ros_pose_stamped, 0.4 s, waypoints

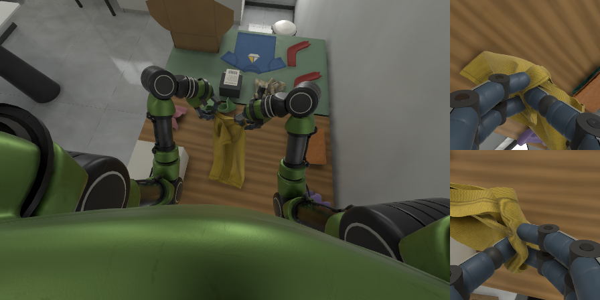R 409 -19 312, 14 24 -96, 12 -97 -22, 0, tips 0 -13 144, 12 2 145, -12 -1 146. L 437 111 310, 5 -27 -96, 58 -77 25, 0, tips 0 6 145, 12 -4 147, -12 -5 146. Base. Camera 88 9 871, 35 5 -93, 15 -99 0
right_pose: {position: {x: 0.4086, y: -0.0195, z: 0.3122}, orientation: {x: -0.989, y: -0.051, z: -0.077, w: 0.117}}
right_gripper: {position: 0.0000}
right_thumb: {thumb_x: 0.0000, thumb_y: -0.0132, thumb_z: 0.1438}
right_index: {index_x: 0.0115, index_y: 0.0016, index_z: 0.1451}
right_middle: {middle_x: -0.0115, middle_y: -0.0006, middle_z: 0.1457}
left_pose: {position: {x: 0.4374, y: 0.1108, z: 0.3103}, orientation: {x: 0.942, y: 0.306, z: -0.018, w: 0.138}}
left_gripper: {position: 0.0000}
left_thumb: {thumb_x: 0.0000, thumb_y: 0.0062, thumb_z: 0.1449}
left_index: {index_x: 0.0115, index_y: -0.0042, index_z: 0.1466}
left_middle: {middle_x: -0.0115, middle_y: -0.0049, middle_z: 0.1457}
base: {forward: 0.0000, left: 0.0000, turn_left: 0.000}

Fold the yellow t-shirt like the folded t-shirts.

right_pose: {position: {x: 0.3957, y: -0.0006, z: 0.3546}, orientation: {x: -0.986, y: -0.020, z: -0.042, w: 0.163}}
right_thumb: {thumb_x: 0.0000, thumb_y: 0.0150, thumb_z: 0.1275}
right_index: {index_x: 0.0115, index_y: -0.0193, index_z: 0.1330}
right_middle: {middle_x: -0.0115, middle_y: -0.0235, middle_z: 0.1316}
left_pose: {position: {x: 0.4410, y: 0.1248, z: 0.3524}, orientation: {x: 0.948, y: 0.264, z: -0.002, w: 0.175}}
left_thumb: {thumb_x: 0.0000, thumb_y: -0.0235, thumb_z: 0.1251}
left_index: {index_x: 0.0115, index_y: 0.0212, index_z: 0.1318}
left_middle: {middle_x: -0.0115, middle_y: 0.0178, middle_z: 0.1330}
